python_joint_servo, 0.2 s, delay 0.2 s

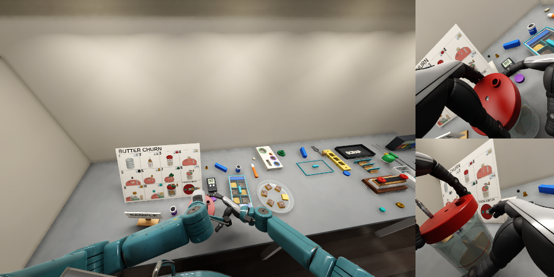R joints 23 17 -59 55 137 -36 -44, 361 33 92, -37 85 -38, 92 40 0, 96, tips 15 -26 114, 21 120 115, 4 121 116. L joints 15 17 -62 114 -20 -97 78, 348 72 162, 8 -1 -100, -94 -32 -7, 96, tips 15 17 121, 21 -106 124, 4 -104 126. Torso joints 565. Base. Head 8 40. Camera 99 11 751, 76 10 -65, 13 -99 0
right.servo_j([0.404, 0.288, -1.027, 0.968, 2.389, -0.636, -0.760])
right.gripper.move(0.096)
right.move_thumb(0.015, -0.026, 0.114)
right.move_index(0.021, 0.120, 0.115)
right.move_middle(0.004, 0.121, 0.116)
left.servo_j([0.265, 0.296, -1.080, 1.987, -0.341, -1.691, 1.365])
left.gripper.move(0.096)
left.move_thumb(0.015, 0.017, 0.121)
left.move_index(0.021, -0.106, 0.124)
left.move_middle(0.004, -0.104, 0.126)
torso.move(0.565)
base.move(0.000, 0.000, 0.000)
head.move(0.133, 0.703)

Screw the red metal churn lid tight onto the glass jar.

right.servo_j([0.394, 0.213, -1.050, 0.906, 2.418, -0.604, -0.824])
right.move_thumb(0.015, -0.027, 0.114)
left.servo_j([0.260, 0.296, -1.082, 1.968, -0.345, -1.670, 1.374])
left.gripper.move(0.092)
left.move_thumb(0.015, 0.003, 0.125)
left.move_index(0.020, -0.097, 0.127)
left.move_middle(0.004, -0.098, 0.126)
